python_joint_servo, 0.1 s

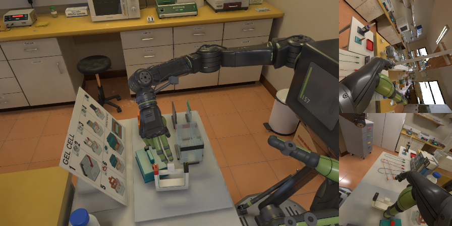R joints 85 18 -77 48 122 -80 -46, 560 -38 1029, -30 14 -94, 19 98 8, 96, tips 15 -10 124, 23 102 125, 6 104 125, -10 41 66, -21 39 60. L joints 39 57 -2 143 24 -89 157, 467 321 1304, 91 -37 17, -40 -85 33, 96, tips 15 12 123, 21 -106 124, 4 -106 125, -13 -107 122, -28 -104 102. Torso joints 446. Base. Camera 639 488 1586, -13 -77 -62, -98 20 -4
right.servo_j([1.478, 0.311, -1.348, 0.844, 2.127, -1.398, -0.805])
right.gripper.move(0.096)
right.move_thumb(0.015, -0.010, 0.124)
right.move_index(0.023, 0.102, 0.125)
right.move_middle(0.006, 0.104, 0.125)
right.move_ring(-0.010, 0.041, 0.066)
right.move_little(-0.021, 0.039, 0.060)
left.servo_j([0.683, 0.997, -0.042, 2.487, 0.414, -1.553, 2.734])
left.gripper.move(0.096)
left.move_thumb(0.015, 0.012, 0.123)
left.move_index(0.021, -0.106, 0.124)
left.move_middle(0.004, -0.106, 0.125)
left.move_ring(-0.013, -0.107, 0.122)
left.move_little(-0.028, -0.104, 0.102)
torso.move(0.446)
base.move(0.000, 0.000, 0.000)

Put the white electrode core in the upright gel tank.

right.servo_j([1.427, 0.310, -1.345, 0.849, 2.105, -1.365, -0.830])
right.gripper.move(0.075)
right.move_thumb(0.015, 0.003, 0.125)
right.move_index(0.024, 0.089, 0.125)
right.move_middle(0.006, 0.092, 0.125)
right.move_ring(-0.010, 0.040, 0.067)
left.servo_j([0.684, 0.996, -0.043, 2.487, 0.414, -1.553, 2.734])
